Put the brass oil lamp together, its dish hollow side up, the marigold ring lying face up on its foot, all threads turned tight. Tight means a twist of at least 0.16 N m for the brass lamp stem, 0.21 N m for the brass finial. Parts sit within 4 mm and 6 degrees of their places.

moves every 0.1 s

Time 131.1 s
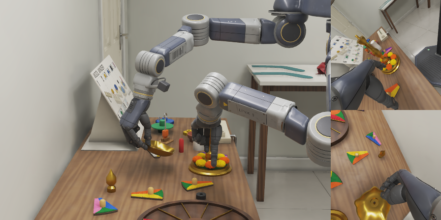C515 R485615594533592520421538453000t516538625i525550625m504549625r490542556l478542551e525540665 L533618572500600499500499400096t515512623i524394624m506394625r490460566l478461560e587583501

R519454499504491495500 L513500494
R521453499504491495500t501522491i496490496m501492495r500501499 L506499498
R521453499504491494500
R521453499504491494500e503478494 L501500500
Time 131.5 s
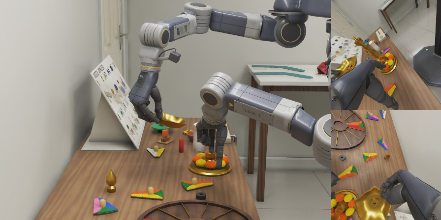C515 R494595594536588530431547445000t516538625i523551625m505549625r490543556l478542551e526530665 L535618571500600498500498400096t515512623i524394624m506394625r490460566l478461560e591583500

R522453499504491494500e504477493 L501500500
R523454499504491495500e504478491
R526458498505490494500e505481490
R535466498505490494500
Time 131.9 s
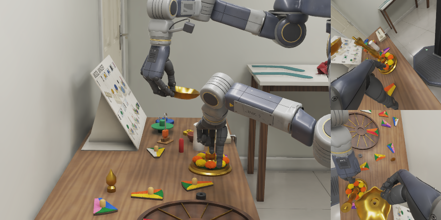C515 R505576594537583541444556439000t515538625i523551625m506550625r490543556l478542551e528520663 L535618570500600498500498400096t515512623i524394624m506394625r490460566l478461560e591583500

R542477498505490495500t500522491m500492496
R546488499505490495500e502492495
R545497499505491496500e502494495
R534506499505493497500
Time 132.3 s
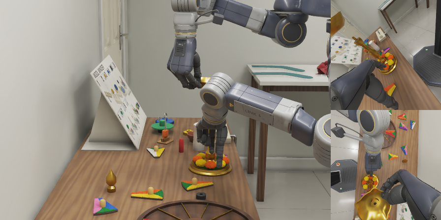C515 R524572593535578552456563436000t515538624i523550625m507550625r490543556l478542551e529516661 L535618570500600498500498400096t515512623i524394624m506394625r490460566l478461560e591583500

R522512499504495497500
R510514500503496497500
R503513500
R501507501501499499500
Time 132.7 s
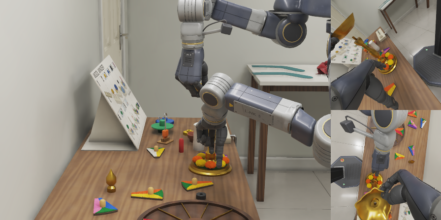C515 R527578593535575557461567436000t515538624i523550625m507550625r490543556l478542551e528519658 L535618570501600498500498400096t515512623i524394624m506394625r490460566l478461560e591583500

hold
hold
hold
hold
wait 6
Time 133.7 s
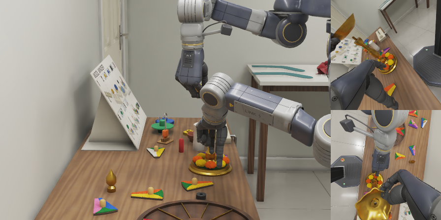C515 R527578593535574557461567436000t515538624i523550625m507550625r490543556l478542551e528519658 L535618570500600498500498400096t515512623i524394624m506394625r490460566l478461560e591583500

hold
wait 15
Ri498492496m498490495
hold
hold
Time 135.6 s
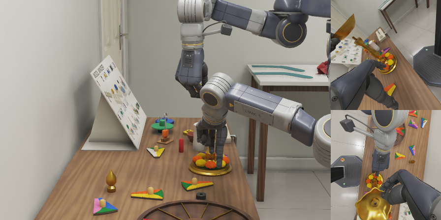C515 R527578593535574557461567436000t514538624i523550625m505550625r490543556l478542551e528519658 L535618570500600498500498400096t515512623i524394624m506394625r490460566l478461560e591583500

hold
hold
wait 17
Rt500522491i498490496m501491495
R501500501
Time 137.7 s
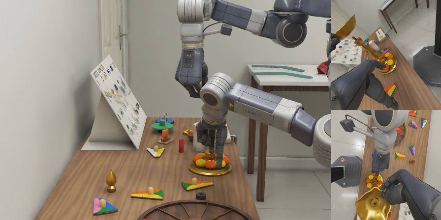C515 R527578593535574557461567436000t514538624i523550625m504550625r490543556l478542551e528519658 L535618570500600498500498400096t515512623i524394624m506394625r490460566l478461560e591583500

R501501500500500501500
R501502500
R501502500499500501500
R501503501
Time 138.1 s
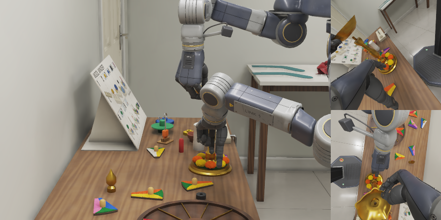C515 R527579593534575556461566436000t514538624i524550625m506550625r490543556l478542551e528520658 L535618570500600498500498400096t515512623i524394624m506394625r490460566l478461560e591583500

R501503501
R500503500
R500503500
R501503500
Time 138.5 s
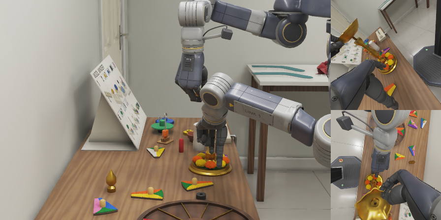C515 R527581592534575556460566436000t514538624i524550625m506550625r490543556l478542551e527521659 L535618570500600498500498400096t515512623i524394624m506394625r490460566l478461560e591583500

R501503501
R501502501
R501503501
hold
